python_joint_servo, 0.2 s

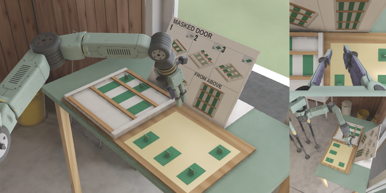R joints -47 105 87 87 92 82 -55, 865 42 113, 34 8 -94, 23 -97 0, 34. Torso joints 617. Camera 273 -821 854, 39 72 -58, 88 -48 -1
arm.servo_j([-0.821, 1.829, 1.512, 1.517, 1.607, 1.434, -0.957])
arm.gripper.move(0.034)
torso.move(0.617)

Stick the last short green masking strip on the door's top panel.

arm.servo_j([-0.712, 1.839, 1.532, 1.508, 1.623, 1.441, -1.055])
